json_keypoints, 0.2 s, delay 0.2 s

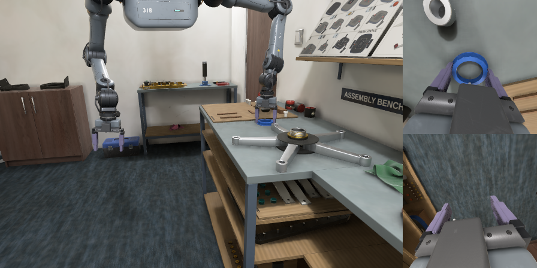R 172 -295 -11, 4 -11 -99, -21 -97 10, 94. L 144 476 16, 0 0 -100, -64 -77 0, 76. Base. Camera 1268 -228 363, -91 29 -30, 31 95 -3
{"right": {"points": [167.3, -281.0, 108.5, 183.4, -239.1, -16.5, 159.9, -350.1, -4.7]}, "left": {"points": [144.2, 476.7, 136.5, 113.5, 439.4, 16.6, 175.3, 513.2, 16.4]}, "base": [0.0, 0.0, 0.000]}

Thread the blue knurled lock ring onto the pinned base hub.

{"right": {"points": [167.3, -281.1, 108.8, 183.4, -239.3, -16.3, 159.9, -350.2, -4.5]}, "left": {"points": [147.6, 476.3, 157.9, 120.4, 442.9, 38.0, 175.3, 509.0, 37.9]}}
